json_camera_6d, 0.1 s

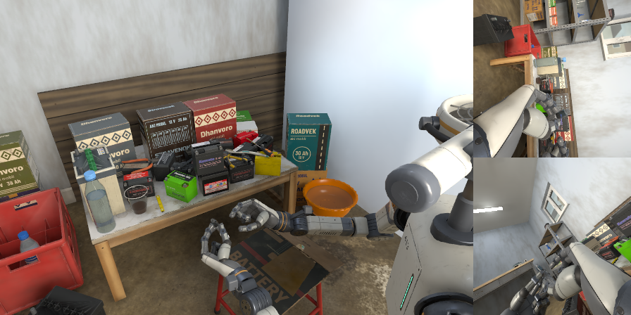R 4 184 904, -73 30 -62, -56 -78 28, 17, tips 15 25 124, 15 69 125, 7 43 74, -10 41 66, -22 39 59. L -56 198 874, 1 -82 57, 92 -21 -32, 10, tips 15 -34 124, 24 -57 125, 7 -59 125, -10 -43 56, -22 -42 51. Camera 1107, -3 -86 -51
{"right": {"position": [0.004, 0.184, 0.904], "rotation": [0.402, -0.549, -0.733, -0.559, -0.781, 0.279], "gripper": 0.017, "thumb": [0.015, 0.025, 0.124], "index": [0.015, 0.069, 0.125], "middle": [0.007, 0.043, 0.074], "ring": [-0.010, 0.041, 0.066], "little": [-0.022, 0.039, 0.059]}, "left": {"position": [-0.056, 0.198, 0.874], "rotation": [-0.386, -0.523, -0.760, 0.923, -0.214, -0.321], "gripper": 0.010, "thumb": [0.015, -0.034, 0.124], "index": [0.024, -0.057, 0.125], "middle": [0.007, -0.059, 0.125], "ring": [-0.010, -0.043, 0.056], "little": [-0.022, -0.042, 0.051]}}

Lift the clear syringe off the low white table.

{"right": {"position": [0.017, 0.187, 0.903], "rotation": [0.449, -0.413, -0.792, -0.519, -0.842, 0.144], "gripper": 0.017, "thumb": [0.015, 0.024, 0.124], "index": [0.015, 0.069, 0.125], "middle": [0.007, 0.043, 0.074], "ring": [-0.010, 0.041, 0.066], "little": [-0.021, 0.038, 0.059]}, "left": {"position": [-0.054, 0.202, 0.874], "rotation": [-0.355, -0.624, -0.696, 0.931, -0.168, -0.324], "gripper": 0.000, "thumb": [0.018, -0.057, 0.114], "index": [0.021, -0.045, 0.120], "middle": [0.006, -0.047, 0.119], "ring": [-0.010, -0.043, 0.056], "little": [-0.021, -0.041, 0.051]}}
